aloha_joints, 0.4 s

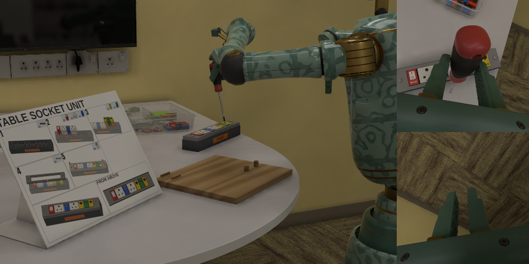R joints 97 77 -87 86 -126 107 141, 482 -528 122, -2 -1 -100, -23 97 0, 13. L joints 94 27 -71 97 -149 89 19, 642 55 235, 58 -29 -76, -39 -92 4, 33. Torso joints 228. Base. Camera -488 1837 545, 55 -80 -23, -83 -56 0
[1.635, 0.478, -1.233, 1.699, -2.606, 1.559, 0.330, 0.30, 1.686, 1.350, -1.511, 1.500, -2.192, 1.867, 2.465, 0.12, 0.228, 0.000, 0.000, 0.000]

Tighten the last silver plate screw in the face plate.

[1.548, 0.376, -1.176, 1.598, -2.557, 1.272, 0.179, 0.21, 1.686, 1.350, -1.511, 1.500, -2.192, 1.867, 2.465, 0.12, 0.228, 0.000, 0.000, 0.000]
